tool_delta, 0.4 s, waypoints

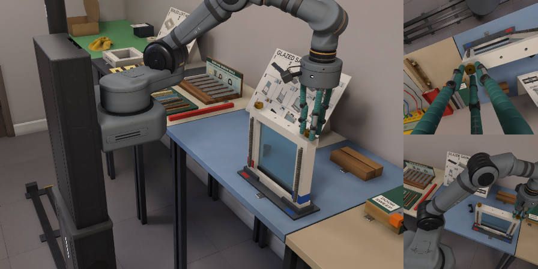R 299 508 1021, 0 100 1, -80 -1 60, 31. Base. Camera 769, 1 45 89, 100 -1 0

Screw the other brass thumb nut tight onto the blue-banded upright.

R502498500500500604491 B500500500
